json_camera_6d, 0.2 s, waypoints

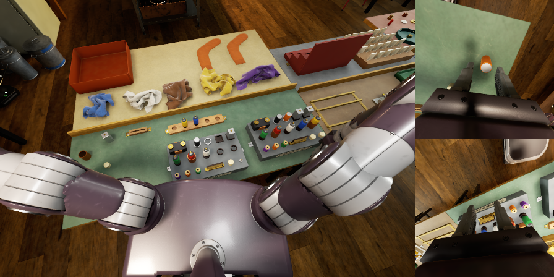R 450 64 684, 1 46 89, -100 1 0, 41. L -579 243 747, 0 47 88, -96 24 -13, 48. Base. Head 0 62. Camera 866, 0 -47 -88
{"right": {"position": [0.450, 0.064, 0.684], "rotation": [0.006, 0.887, -0.461, -1.000, 0.009, 0.004], "gripper": 0.041}, "left": {"position": [-0.579, 0.243, 0.747], "rotation": [0.272, 0.850, -0.451, -0.962, 0.239, -0.130], "gripper": 0.048}, "base": [0.000, 0.000, 0.000], "head": [0.000, 1.084]}

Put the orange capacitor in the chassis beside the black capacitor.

{"right": {"position": [0.450, 0.064, 0.684], "rotation": [0.006, 0.887, -0.462, -1.000, 0.008, 0.004], "gripper": 0.041}, "left": {"position": [-0.581, 0.244, 0.752], "rotation": [0.271, 0.850, -0.451, -0.962, 0.238, -0.130], "gripper": 0.048}, "base": [0.000, 0.000, 0.000], "head": [-0.002, 1.084]}
